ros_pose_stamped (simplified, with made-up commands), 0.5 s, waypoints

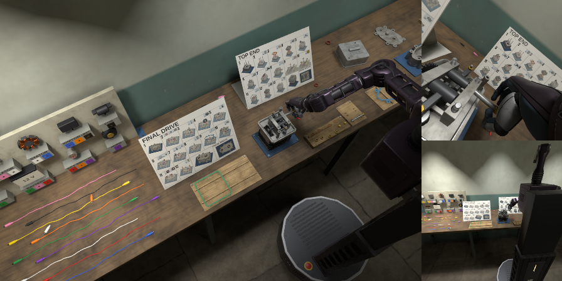R 510 23 156, -1 10 -99, 100 -1 -1, 9, tips 14 24 90, 15 55 91, 5 37 62, -9 34 55, -18 33 50. Base. Camera -44 699 1407, 44 -20 -88, -49 -87 -5
pose: {position: {x: 0.5101, y: 0.0231, z: 0.1557}, orientation: {x: -0.711, y: -0.701, z: -0.033, w: 0.038}}
gripper: {position: 0.0092}
thumb: {thumb_x: 0.0144, thumb_y: 0.0240, thumb_z: 0.0902}
index: {index_x: 0.0147, index_y: 0.0550, index_z: 0.0915}
middle: {middle_x: 0.0054, middle_y: 0.0367, middle_z: 0.0621}
ring: {ring_x: -0.0086, ring_y: 0.0341, ring_z: 0.0550}
little: {little_x: -0.0181, little_y: 0.0328, little_z: 0.0497}
base: {forward: 0.0000, left: 0.0000, turn_left: 0.000}

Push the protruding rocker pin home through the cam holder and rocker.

pose: {position: {x: 0.4987, y: -0.0030, z: 0.1564}, orientation: {x: -0.697, y: -0.696, z: -0.118, w: 0.122}}
thumb: {thumb_x: 0.0145, thumb_y: 0.0243, thumb_z: 0.0903}
index: {index_x: 0.0149, index_y: 0.0551, index_z: 0.0916}
middle: {middle_x: 0.0054, middle_y: 0.0367, middle_z: 0.0622}
ring: {ring_x: -0.0087, ring_y: 0.0342, ring_z: 0.0544}
little: {little_x: -0.0176, little_y: 0.0328, little_z: 0.0491}
base: {forward: 0.0002, left: 0.0001, turn_left: 0.000}
